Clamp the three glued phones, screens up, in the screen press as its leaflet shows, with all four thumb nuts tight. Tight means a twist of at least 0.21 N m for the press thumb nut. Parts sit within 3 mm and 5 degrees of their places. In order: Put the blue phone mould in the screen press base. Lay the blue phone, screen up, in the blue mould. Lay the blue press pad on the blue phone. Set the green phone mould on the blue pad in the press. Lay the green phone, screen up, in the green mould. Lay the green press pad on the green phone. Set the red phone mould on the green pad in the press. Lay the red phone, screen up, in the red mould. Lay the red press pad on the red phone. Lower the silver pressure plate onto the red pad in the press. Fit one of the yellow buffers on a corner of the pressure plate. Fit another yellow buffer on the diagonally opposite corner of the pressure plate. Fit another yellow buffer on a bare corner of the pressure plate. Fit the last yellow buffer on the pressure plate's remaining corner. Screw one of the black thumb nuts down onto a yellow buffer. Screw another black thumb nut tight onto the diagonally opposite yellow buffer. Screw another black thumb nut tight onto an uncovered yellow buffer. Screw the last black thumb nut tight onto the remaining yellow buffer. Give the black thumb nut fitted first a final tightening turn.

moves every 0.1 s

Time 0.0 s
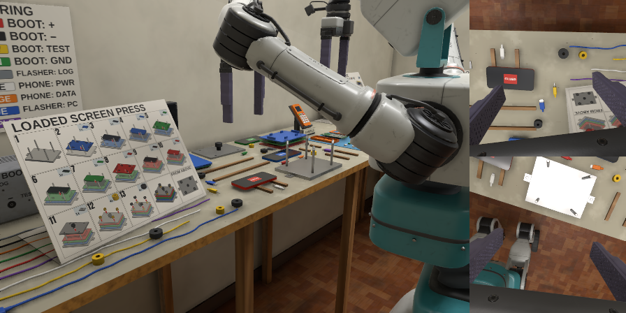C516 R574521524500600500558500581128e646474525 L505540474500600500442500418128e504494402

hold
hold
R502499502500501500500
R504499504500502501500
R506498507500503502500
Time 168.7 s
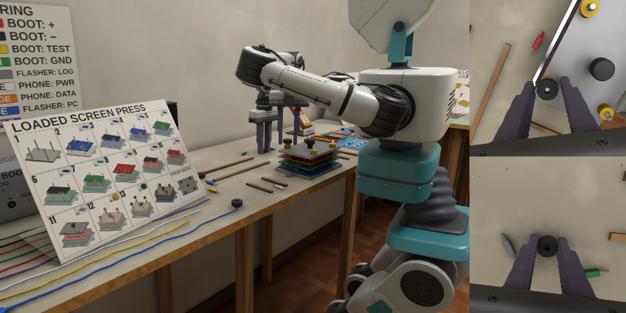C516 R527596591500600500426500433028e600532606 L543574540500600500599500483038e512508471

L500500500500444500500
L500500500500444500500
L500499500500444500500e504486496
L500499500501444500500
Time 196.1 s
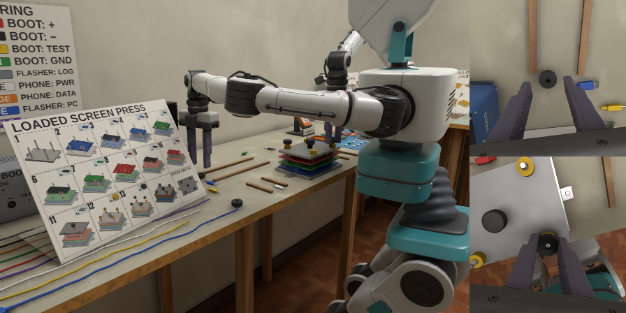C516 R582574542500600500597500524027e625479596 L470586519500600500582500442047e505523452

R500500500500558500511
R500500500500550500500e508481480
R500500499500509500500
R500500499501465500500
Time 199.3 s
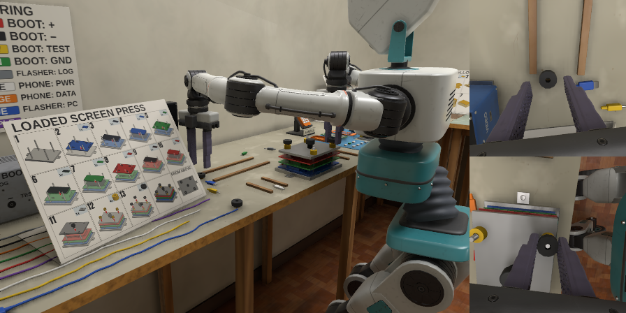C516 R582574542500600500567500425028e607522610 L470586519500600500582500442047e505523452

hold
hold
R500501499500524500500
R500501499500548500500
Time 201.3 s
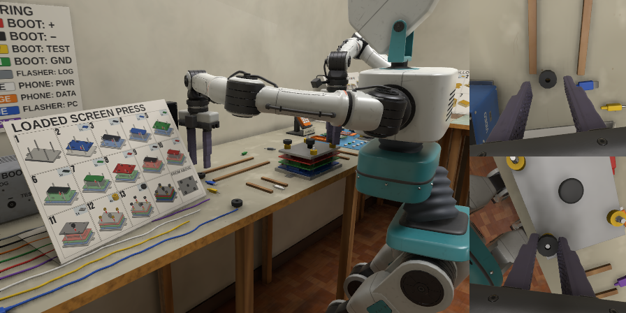C516 R582574542500600500482500598028e619494606 L470586519500600500582500442047e505523452

R500500499500556500500
R500500499500556500500e507481489
R500500499500557500500
R500500499500557500500e508481487
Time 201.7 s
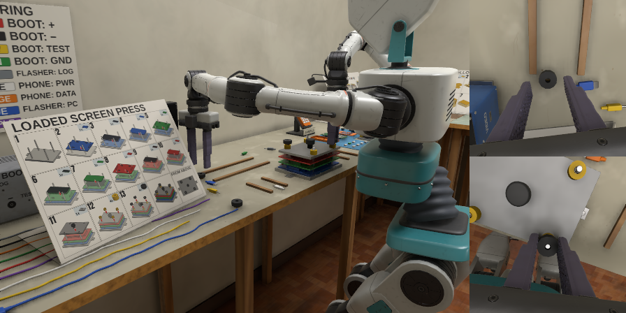C516 R582574542500600500554500584028e622486602 L470586519500600500582500442047e505523452

R500499499500556500500
R500499499499556500514e509480485
R500500499499556500510
R500500499500548500500
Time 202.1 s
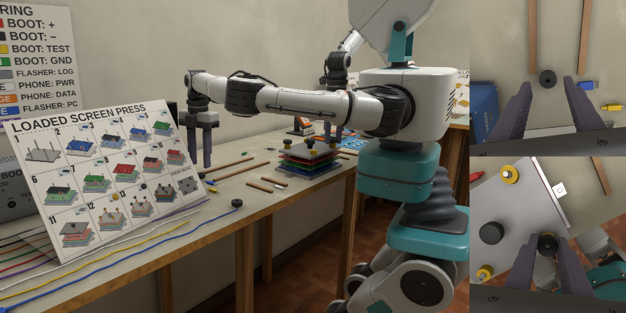C516 R582574542500600500600500505030e626477595 L470586519500600500582500442047e505523452

R500501499500508500500
R500501500500464500500e495512510
R500500501500444500500
R500499501500441500500
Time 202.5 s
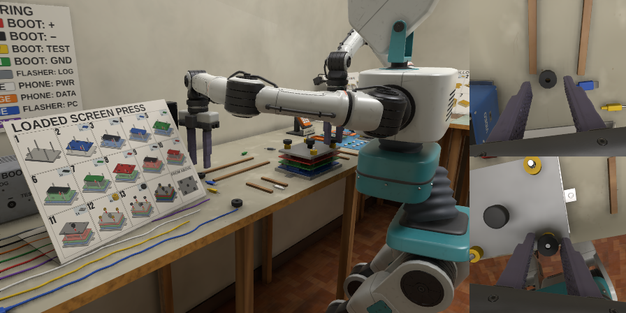C516 R582574542500600500590500543038e624481598 L470586519500600500582500442047e505523452

R500500500500441500500e491520514
R499500499500442500500
R500500499500442500500
R500501500500441500500e492518510
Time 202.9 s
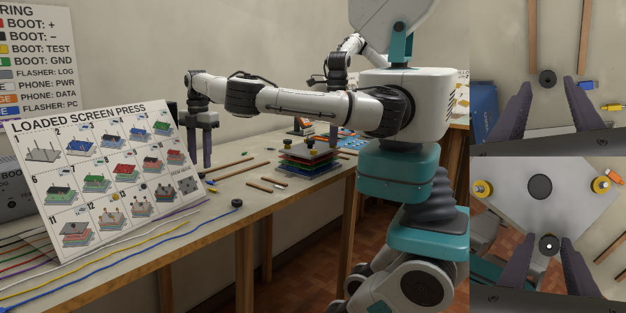C516 R582574541500600500512500599038e620490604 L470586519500600500582500442047e505523452

R500501501500441500500
R500500500500441500500
R500500500500441500500e493516506
R499500500500441501500
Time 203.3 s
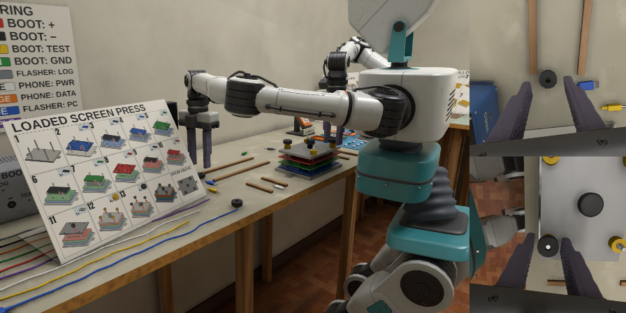C516 R582574542500600500438501578038e617498607 L470586519500600500582500442047e505523452

R499500500500442501500
R500500500501442500500e492516504
R500500500501441500500
R500500500500441500500e494515503
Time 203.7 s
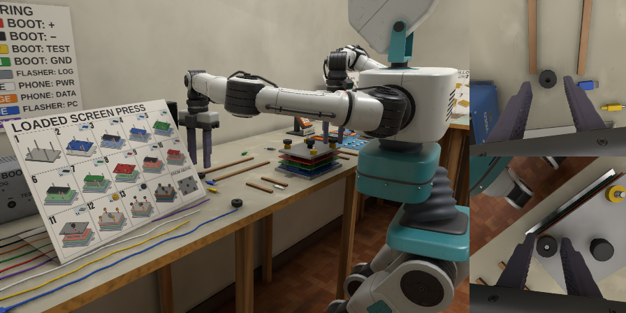C516 R581574541500600500401500489038e613505609 L470586519500600500582500442047e505523452

R500500501500441500500
R500500501500441500500
R500500500500441500500e494514501
R500500499500442500500
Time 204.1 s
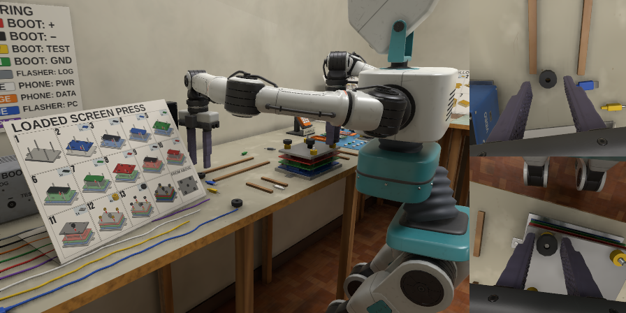C516 R581574542500600500446500416038e611512611 L470586519500600500582500442047e505523452

R500500500500442500500
R500500500500441500500e495514501
R500500500500441500500
R501500500500441500482
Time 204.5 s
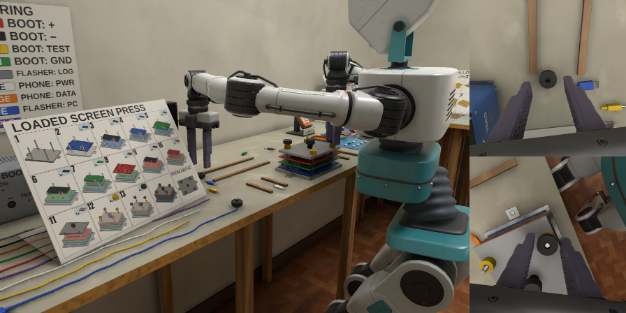C516 R582574542500600500532500405038e608519611 L470586519500600500582500442047e505523452

R501501500500441500500e496515501
R500501500500445500500
R500501500500466500500
hold
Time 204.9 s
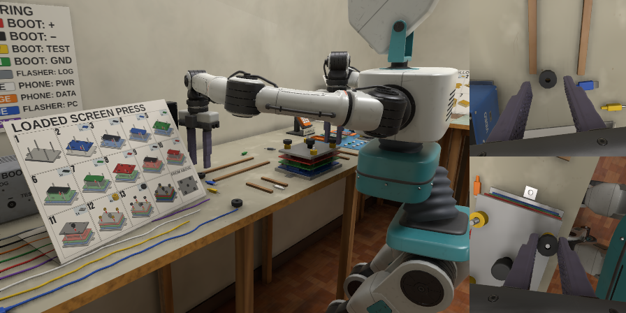C516 R582574542500600500582500443029e606524610 L470586519500600500582500442047e505523452

hold
hold
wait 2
R500501500500525500500e503492501
R500501500500550500500
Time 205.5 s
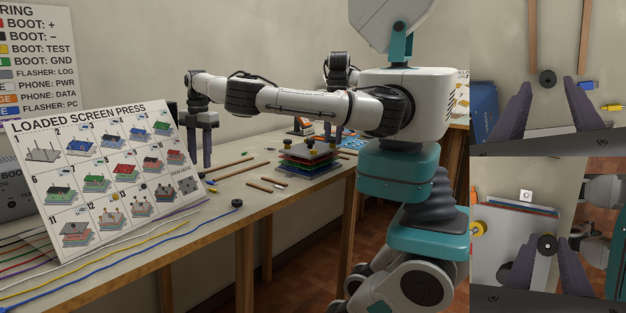C516 R582574542500600500565500424029e607523610 L470586519500600500582500442047e505523452

R500501500500559500500
R500501500500559500500e506485501
R500500500500559500500
R500500500500559500500
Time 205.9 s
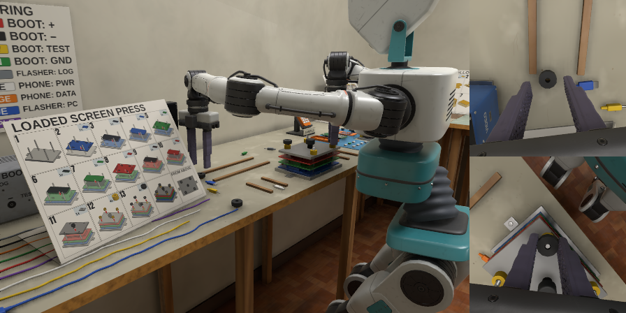C516 R582574542500600500482500402029e609517611 L470586519500600500582500442047e505523452

R500500499500559500500e506483499
R500500499500559500500
R500500498500559500500
R500500498500559500500e505484497
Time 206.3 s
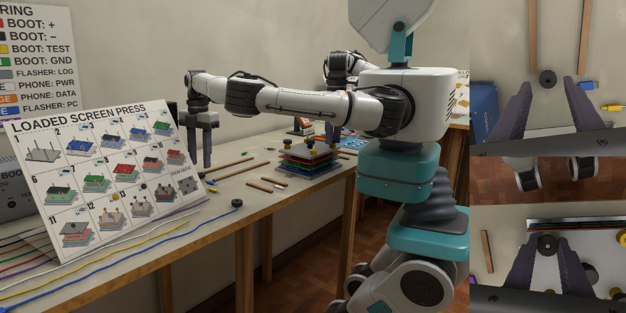C516 R582574542500600500412500453029e612510610 L470586519500600500582500442047e505523452

R500500498500559500500
R500500498500559500500
R501500499500559500500e507482496
R501500499500559500500
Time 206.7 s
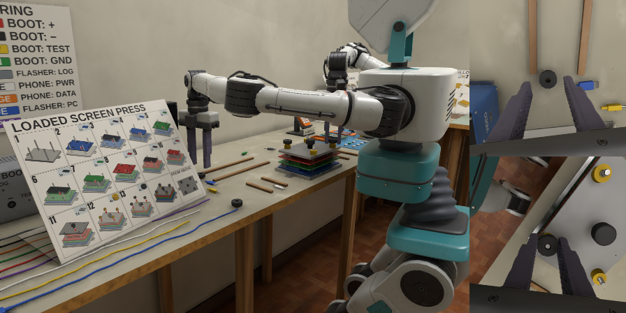C516 R582574542500600500404500529029e615503609 L470586519500600500582500442047e505523452

R500500499500559500500
R500500499500559500500e507481493
R500500499500559500500
R500500499500559500500
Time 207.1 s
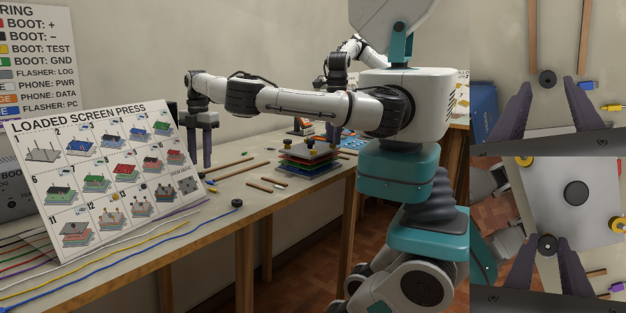C516 R582574542500600500473500596029e618495607 L470586519500600500582500442047e505523452

R500500499500560500500e507480491
R500501499500560500500
R500501499500559500500e507480488
R500501499500555500500
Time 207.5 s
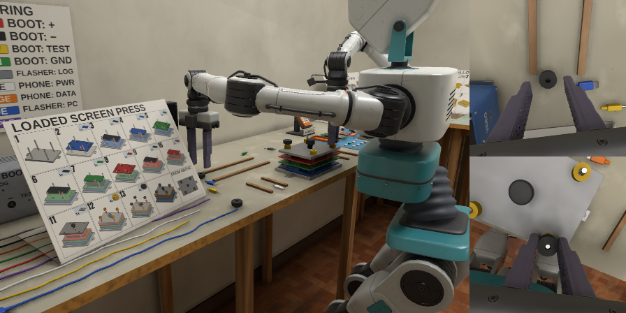C516 R582574542500600500558500582029e621487602 L470586519500600500582500442047e505523452

R500501499500536500500
R500501499500516500500
R500501499500506500500
R500501499500504500500
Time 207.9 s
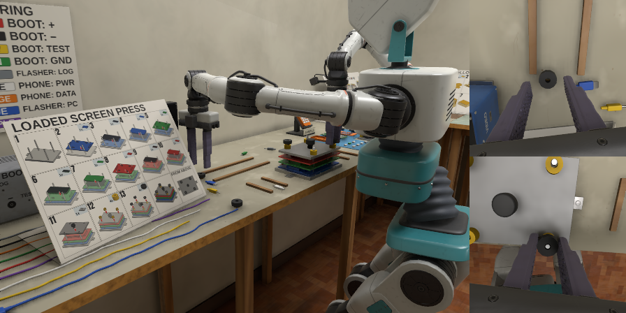C516 R582574542500600500576500565029e623484601 L470586519500600500582500442047e505523452

R500501499500504500500
R500501499500504500500
R500501499500504500500
R500501499500504500500
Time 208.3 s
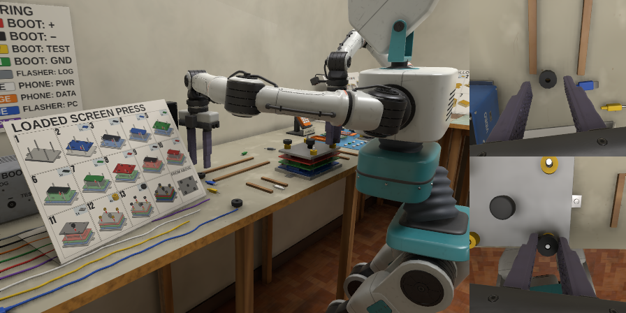C516 R582574542500600500580500561029e623483600 L470586519500600500582500442047e505523452

R500501499500504500500
R500501499500504500500
R500501499500504500500
R500501499500504500500
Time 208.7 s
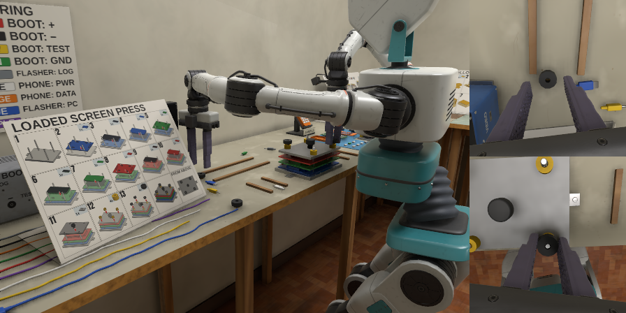C516 R582574542500600500583500556029e623483600 L470586519500600500582500442047e505523452

R500501499500504500500
R500501499499505499500
R499501500499505499500
R499501500500504500500e501496497
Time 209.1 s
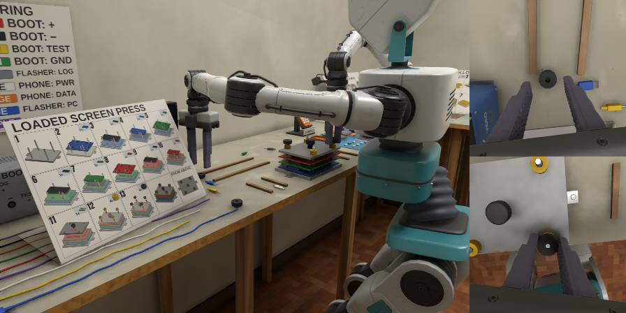C516 R582574542501600500587500550029e623483600 L470586519500600500582500442047e505523452

R499501500500504501500
R499501500500505500500
R499501500500508500500
R500501500500510500500
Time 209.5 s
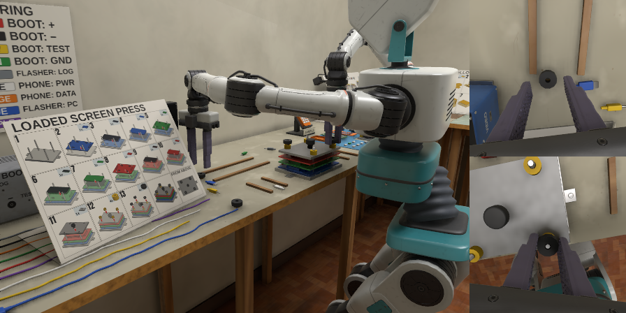C516 R582574542500600500591500542029e624481598 L470586519500600500582500442047e505523452

R500501499500511500500
R499500500500512500500
R499500500500512500500
R499500500500512500500
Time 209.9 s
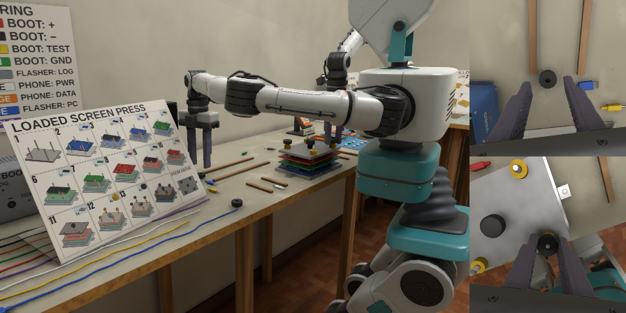C516 R582575542500600500597500525028e624480597 L470586519500600500582500442047e505523452

R500500500500512500500
R500500499500511500500
R500500499500511500500
R499500499500512500500
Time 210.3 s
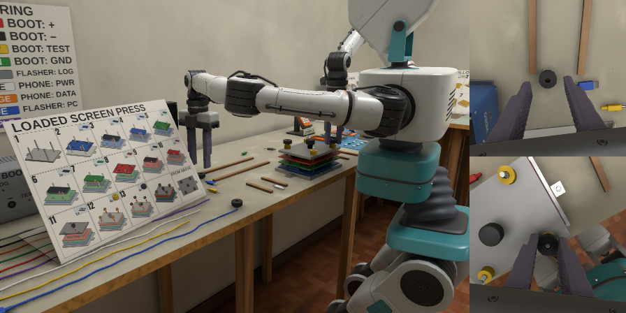C516 R582575541500600500600500509028e625478596 L470586519500600500582500442047e505523452

R499499500500513500500
R500500500500498500500
hold
hold
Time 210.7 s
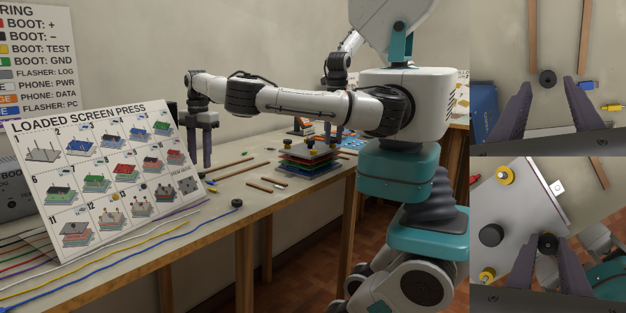C516 R582575541500600500600500508027e625478596 L470586519500600500582500442047e505523452

hold
hold
R500500500500507500500
R500500500500514500500
R500500500500515500500
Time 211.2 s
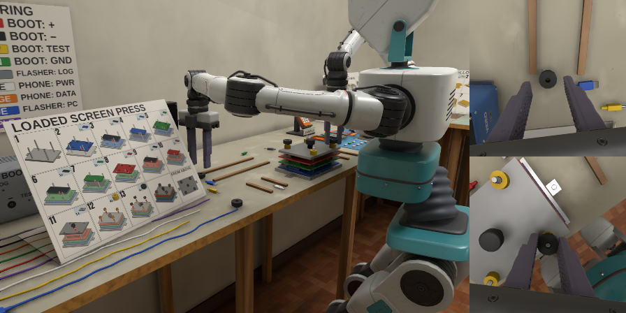C516 R582575541500600500600500496029e625477595 L470586519500600500582500442047e505523452

R500500501500513500515
R501500501500508500512
R501500500
hold
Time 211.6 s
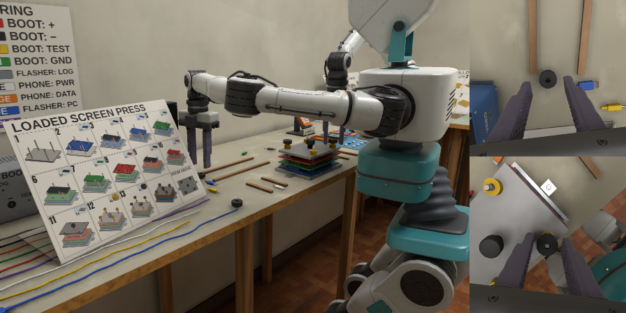C516 R582575541500600500599500488041e626476594 L470586519500600500582500442047e505523452

R500498500500501500500
R499491500
R500483502
R505478514500499500500e522499508
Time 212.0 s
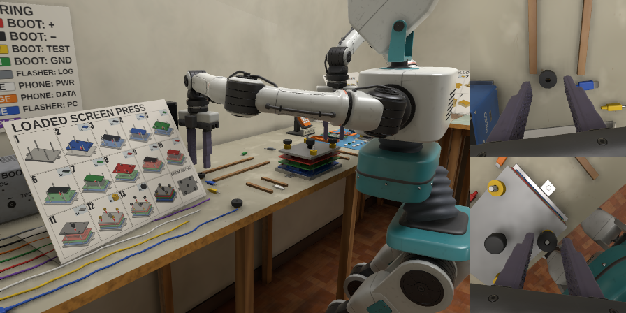C516 R582569542500600500599500487041e628476595 L470586519500600500582500442047e505523452

R510478529500497500500 L500500500500498500500
R514486544500495500500 L501502500500486500500
R516495555501494500500 L501503501500473500500
R518500559501494500500e546529528 L501504500500461500500
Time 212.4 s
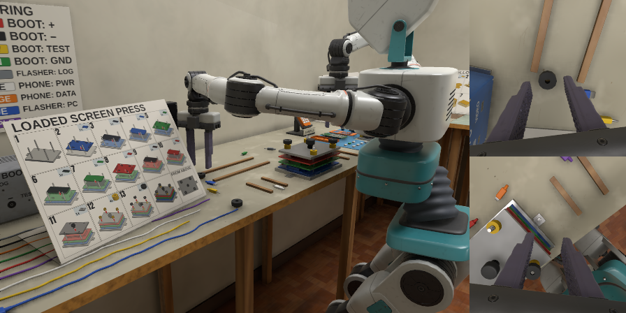C516 R588564563499600499600501494041e645483606 L470587519500600500595500468047e505523452

R519501560501494499500e546532523 L501505500500454500500
R518499560501494499500e543533518 L500510499500457500500
R517497559501494499500e538531512 L500515499500466500500
R515497553502495499500 L500517500500481500500
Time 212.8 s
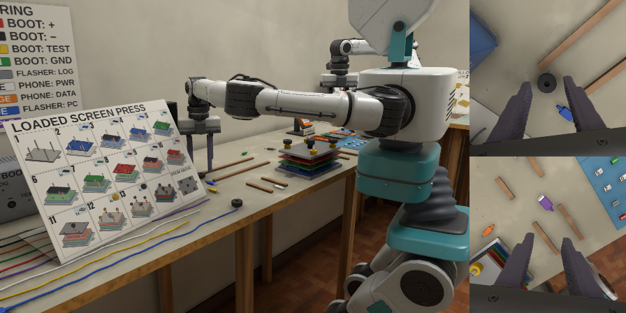C516 R596563588500600498600501503041e665497615 L471592519500600500597500525047e505525452

R514498545502496500500 L500516500
R510499534502497500500 L500510500
R507500523502498499500 L500505500500501500476
R503501511 L500503500
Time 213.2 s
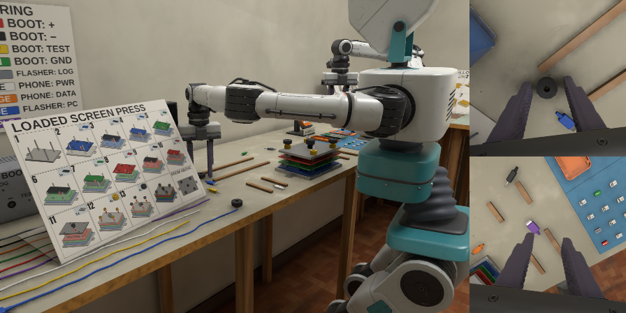C516 R600563601500600500600500507041e673506616 L470596519500600500597500526047e504527452

L500502500500500500500
R500500501
hold
hold
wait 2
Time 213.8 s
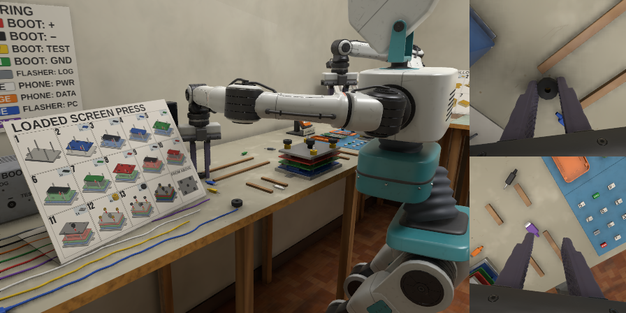C516 R600563601500600500600500507041e673506616 L471597519500600500597500526028e504527452

L501489500
L503478502500497500500
L516470508500490500500
L530469514500482500500
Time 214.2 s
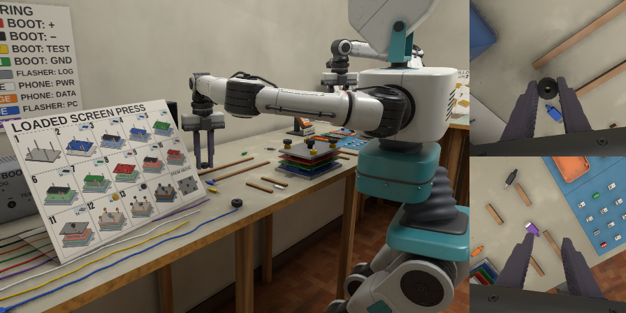C516 R600563601500600500600500507041e673506616 L475587521500600500593500536028e505523452

R500500500 L543473519500473500500
L553478522500467500500
L557481523500465500500e504483514
L558482524500465499500e506481518
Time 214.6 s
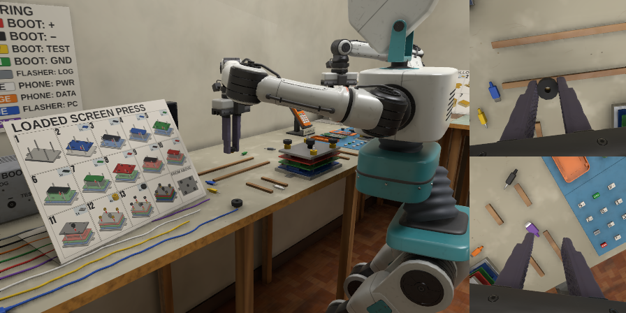C516 R600563601500600500600500507041e673506616 L498577531499600500565501576028e506516455

L558481525500465499500
L557480526500464499500
L555481525500464499500
L554485524500464499500
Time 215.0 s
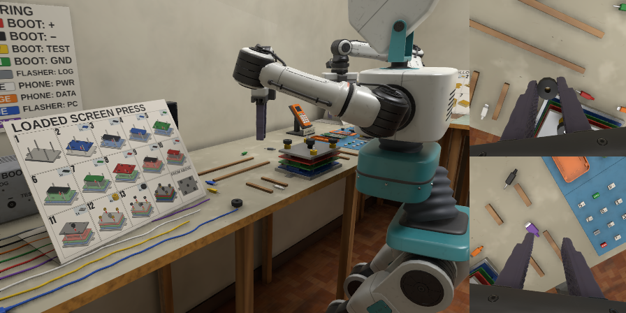C516 R600563601500600500600500507041e673506616 L523569542499600499517501599028e510508467

L555489524501464499500
L555493525501464500500
L555496525500464500500
L553499525500465499500
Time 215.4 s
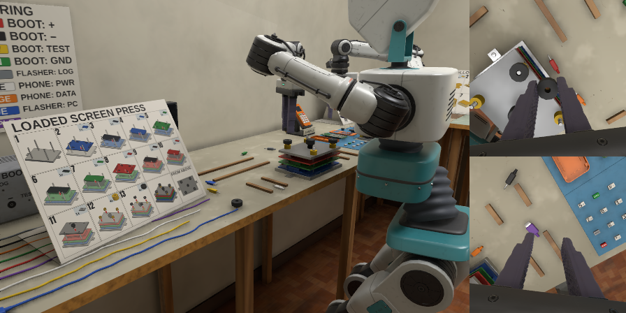C516 R600563601500600500600500507041e673506616 L548566553499600499463500593028e519501481

L547503521501469499500
L538506516501475500500
L525508511501483500500
L514508508500490499500
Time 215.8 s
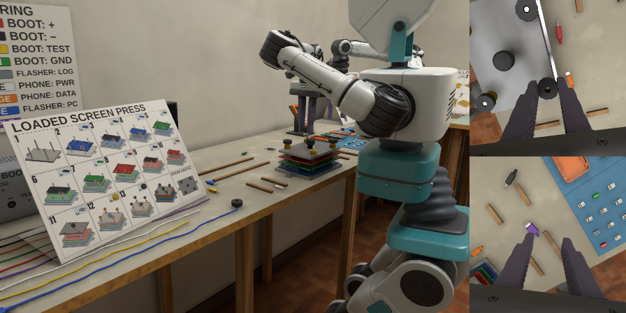C516 R600563601500600500600500507041e673506616 L561568559499600500436499577028e528498492

L506506504500495499500
L502504502
L501502501501499500500
hold
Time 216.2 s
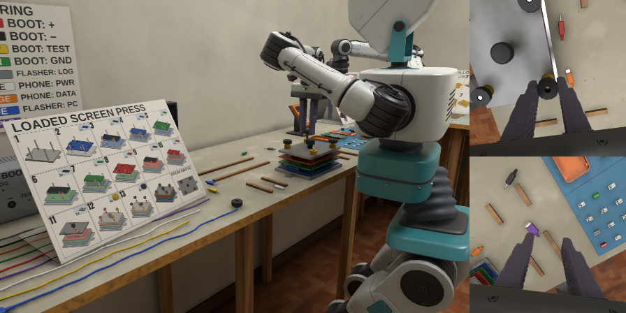C516 R600563601500600500600500507041e673506616 L563570560500600500432500574028e529499494

L500500500500500500500
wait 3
L501501500
L501503500
L501505499
